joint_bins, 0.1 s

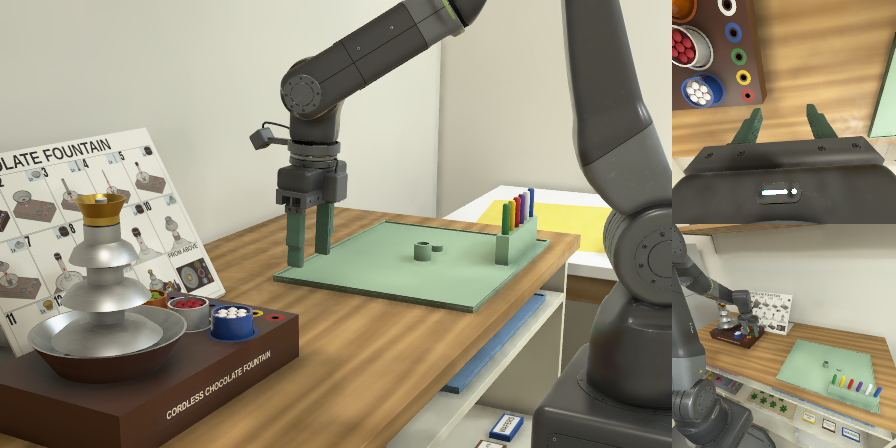R joints -19 26 95 -1 56 19, 498 77 975, 5 0 -100, 1 -100 0, 64. Torso joints 441. Base. Camera -85 1093 1296, 46 -86 -23, -88 -47 0

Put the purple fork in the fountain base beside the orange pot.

140 123 133 128 125 116 116 128 128 128 128
